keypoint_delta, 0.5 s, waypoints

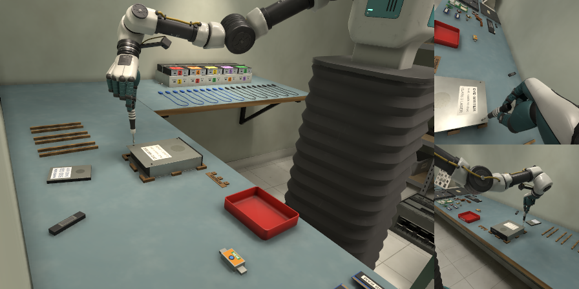R -217 265 834, 3 100 -6, 1 -6 -100, 3, tips 18 34 124, 16 61 125, 6 43 66, -9 41 59, -20 38 55. Base. Camera 1226, 4 40 92, 100 -9 0

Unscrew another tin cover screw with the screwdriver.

R502494502503501494495501503t501513496i502488496m500500500r500500500l500501500 B500500500
